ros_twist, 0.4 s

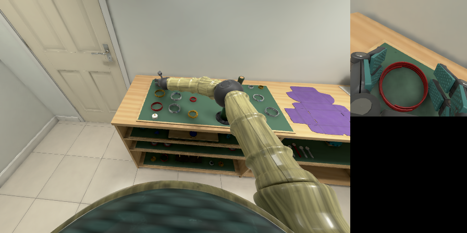R 1100 200 45, 84 28 -47, 32 -95 0, 82. Base. Camera 129 6 687, 67 6 -74, 8 -100 0

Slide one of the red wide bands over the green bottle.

twist: {linear: {x: -0.001, y: 0.000, z: 0.111}, angular: {x: 0.00, y: 0.00, z: 0.00}}
gripper: {position: 0.082}
cmd_vel: {linear: {x: 0.000, y: 0.000}, angular: {z: 0.000}}
